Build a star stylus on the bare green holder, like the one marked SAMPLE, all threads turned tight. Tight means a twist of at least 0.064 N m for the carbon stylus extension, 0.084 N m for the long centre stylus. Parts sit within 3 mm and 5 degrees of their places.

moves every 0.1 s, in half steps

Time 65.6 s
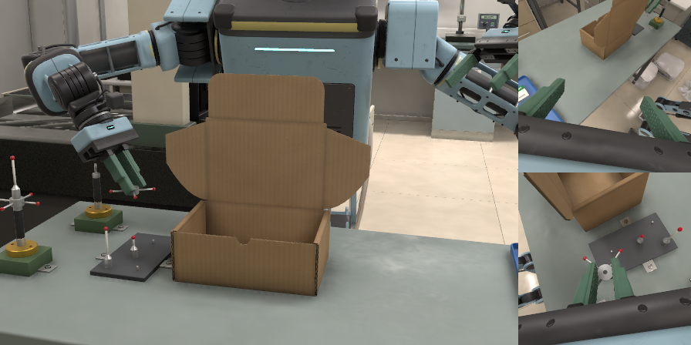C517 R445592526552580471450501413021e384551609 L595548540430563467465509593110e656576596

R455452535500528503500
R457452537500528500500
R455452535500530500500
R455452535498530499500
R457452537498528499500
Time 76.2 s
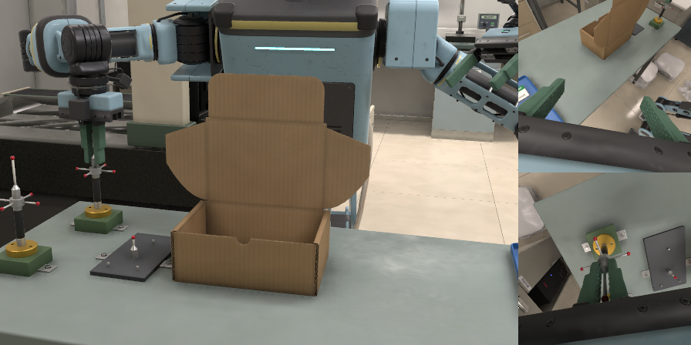C517 R424586544502600500589499454012e383539608 L595547540430563467465509593110e656575596

R501502498498614499500
R501502498497614497500
R501502498497612497500e496496507
R498502499497612497500
R498502499497612497500
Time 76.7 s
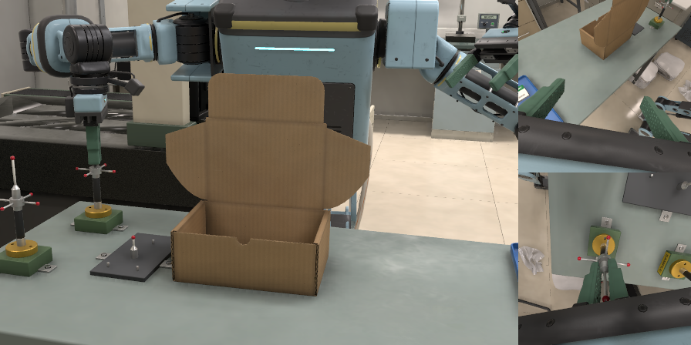C517 R424586544501600499503499400012e383539609 L595548540430563467465509593110e656575596

R500502497497612497500
R500502497498612499500
R498502499498612499500e499496502
R498502499497612497500
R498502499497612497500
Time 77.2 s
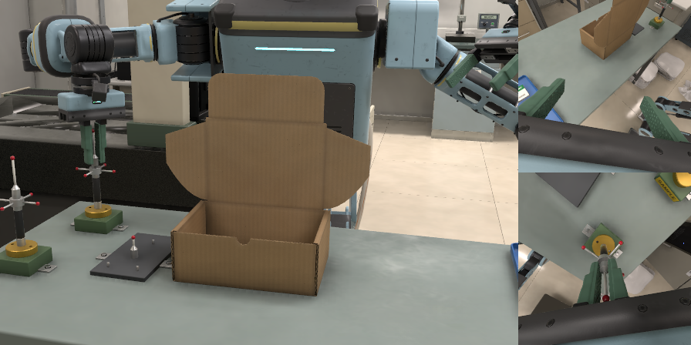C517 R424586544500600498414499448012e383539609 L595548540430563467465509593110e656575596

R498502499498612499500
R498502499500612500500
R499502502500614500500e502496494
R499502502498616499500
R499502502498616499500
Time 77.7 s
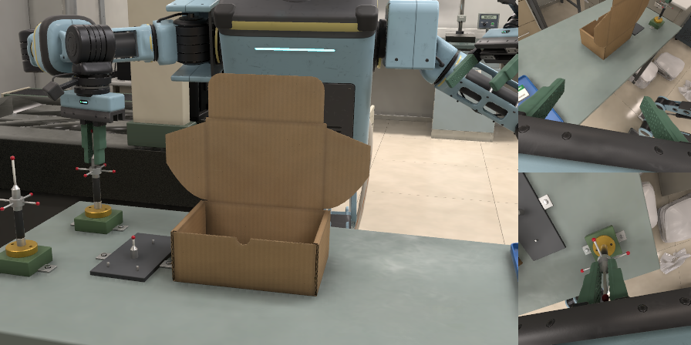C517 R424586544498600499414499551012e383539608 L595548540430563467465509593110e656575596

R499504502498618499500
R500504500500618500500e501498496
R500504500501618498500
R500504500500618497500
R500504503498618499500
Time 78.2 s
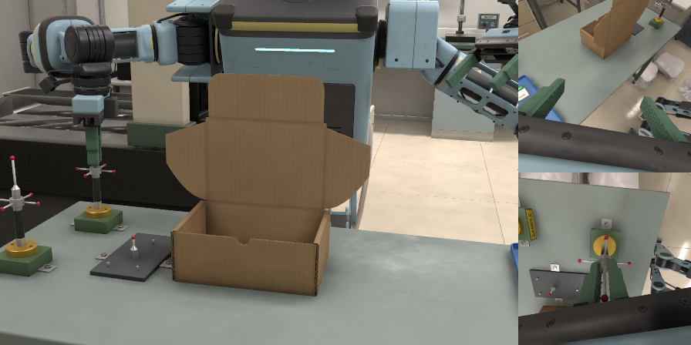C517 R424586544499600501507499600012e383540607 L595548540430563467465509593110e656575596

R500504503498600499500
R500504500501554498500
R500504500501516498500
hold
hold
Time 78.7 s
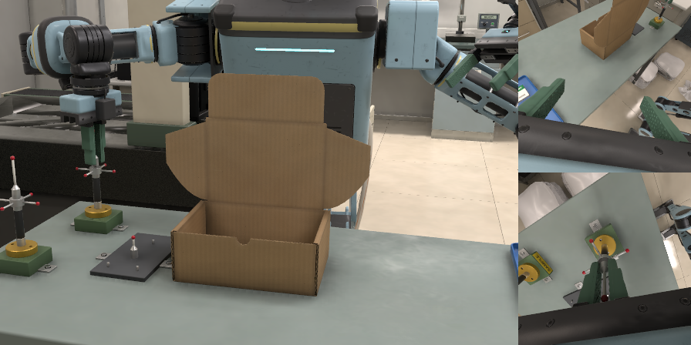C517 R424586544500600502551499586012e383540607 L595548540430563467465509593110e656575596

R500504500500500500510
R500504500500500500509
R500500500
hold
R500498500500482500500
